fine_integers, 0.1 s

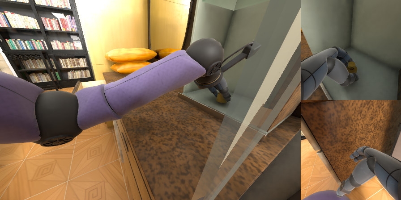R 292 -140 460, -8 74 -66, 100 6 -5, 83, tips 17 -11 104, 26 92 107, 7 92 107. L 654 -106 699, 17 -66 -73, -97 -26 0, 22, tips 17 -20 105, 26 -58 106, 7 -58 106. Head 18 26. Camera 289 28 831, 85 28 -44, 31 -95 0
29230,-13983,46009,-16647,-17353,-7003,8260,1667,-1083,10422,2632,9175,10657,718,9175,10657,65394,-10574,69915,20379,-15678,7996,2237,1689,-2025,10530,2632,-5819,10633,718,-5825,10635,3144,4542

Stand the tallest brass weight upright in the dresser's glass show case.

29235,-13964,46013,-16647,-17359,-6997,8260,1666,-1081,10422,2632,9174,10657,718,9174,10657,65335,-10490,69419,20389,-15670,8012,752,1523,-4755,9536,2632,-3845,9755,718,-4750,10256,3142,4559
